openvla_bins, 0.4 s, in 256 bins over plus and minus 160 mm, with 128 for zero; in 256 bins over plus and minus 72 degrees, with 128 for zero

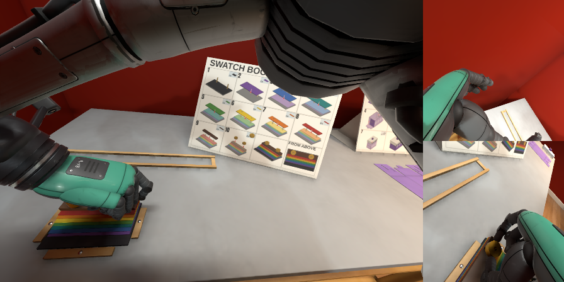R -173 124 277, -12 81 58, 95 -7 30, 15, tips 17 26 106, 18 67 108, 6 45 63, -10 43 56, -22 42 51. L -323 -22 -179, 16 -21 97, 98 12 -13, 96, tips 15 12 123, 21 -106 124, 4 -106 125, -13 -107 122, -28 -104 102. Base. Head -20 14. Camera 307, 13 -81 -57

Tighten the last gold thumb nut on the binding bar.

129 127 130 139 60 80 44 128 128 128 127 129 128 128 128 133 128 126 133 128 127 130 128 128 128 128 128 128 255 128 128 128 128 128 128 128 128 128 128 128 128 128 128 128 128 128 128 128 128
